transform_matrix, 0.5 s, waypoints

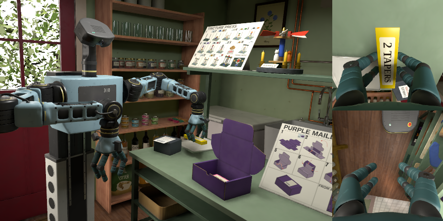R 374 -152 131, 0 0 -100, 0 100 0, 45, tips 18 -31 132, 19 31 131, -19 31 131, -19 -31 131. L 306 496 110, -1 1 -100, -30 -95 -1, 34, tips 19 25 131, 19 -26 131, -19 -25 131, -19 25 131. Base. Camera 1052 -709 518, -61 77 -18, 78 63 4
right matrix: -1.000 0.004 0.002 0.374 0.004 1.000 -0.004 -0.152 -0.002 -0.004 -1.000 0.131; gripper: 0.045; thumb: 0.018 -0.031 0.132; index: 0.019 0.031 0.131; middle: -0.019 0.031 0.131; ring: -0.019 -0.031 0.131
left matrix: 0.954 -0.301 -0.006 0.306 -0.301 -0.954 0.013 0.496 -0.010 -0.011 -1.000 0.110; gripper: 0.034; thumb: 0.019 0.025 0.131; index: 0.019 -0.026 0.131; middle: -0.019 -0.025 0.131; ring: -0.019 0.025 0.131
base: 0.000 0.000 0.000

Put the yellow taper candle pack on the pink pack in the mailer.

right matrix: -1.000 0.004 0.002 0.374 0.004 1.000 -0.003 -0.152 -0.002 -0.002 -1.000 0.131; middle: -0.019 0.030 0.131; ring: -0.019 -0.030 0.131
left matrix: 0.945 -0.327 -0.007 0.436 -0.327 -0.945 0.000 0.314 -0.007 0.002 -1.000 0.123; gripper: 0.019; thumb: 0.019 0.011 0.127; index: 0.019 -0.004 0.124; middle: -0.019 -0.003 0.124; ring: -0.019 0.004 0.124
